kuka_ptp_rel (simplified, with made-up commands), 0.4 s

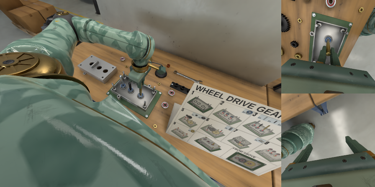R joints 170 37 108 132 30 10 -111, 120 -527 129, 0 -1 -100, 1 -100 1, 110. L joints 81 60 -85 139 115 -110 32, 320 221 144, 1 0 -100, -99 -15 -1, 14. Torso joints 369. Base. Head 40 60. Camera 106 43 538, 38 32 -87, 64 -77 0

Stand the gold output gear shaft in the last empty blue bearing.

R: PTP_REL {A1 -0.03, A2 -0.06, A3 0.06, A4 0.05, A5 0.03, A6 -0.03, A7 0.04}
L: PTP_REL {A1 -0.91, A2 0.14, A3 -0.17, A4 -0.19, A5 -1.28, A6 0.55, A7 -0.57}
L: GRIP(0.1)
